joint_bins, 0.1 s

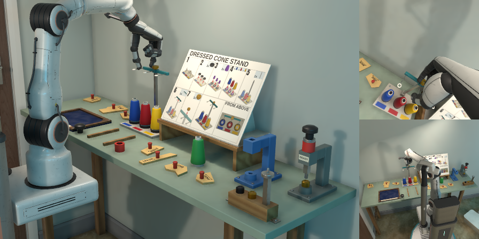R joints -24 2 90 -34 65 11, 616 213 1080, -1 0 -100, 100 1 -1, 24, tips 21 35 176, 22 99 179, 9 62 106, -14 57 94, -30 56 84. Torso joints 376. Base. Camera -618 -1506 1490, 61 74 -30, 77 -64 0

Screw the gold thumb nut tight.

129 129 127 128 128 127 55 128 128 128 128 128 128 128 128 128 128 128 128 128 128 128 128 128 128 128
